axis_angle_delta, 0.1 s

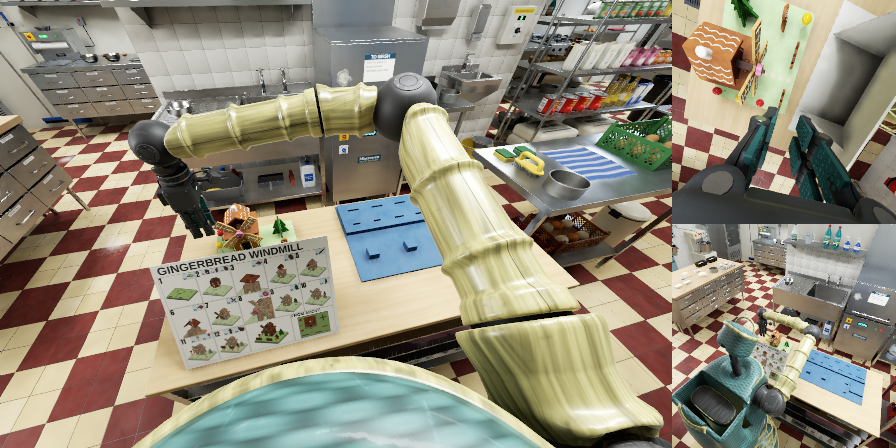R 616 278 1114, -1 0 -100, -98 -18 1, 26. Base. Head -8 45. Camera 131 -11 1567, 70 -10 -71, -14 -99 0

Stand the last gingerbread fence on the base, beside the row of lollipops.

position: -0.6 -0.7 4.0; rotation: -0.96 0.27 0.04 0.2; gripper: 6.0
head: -0.1 0.0
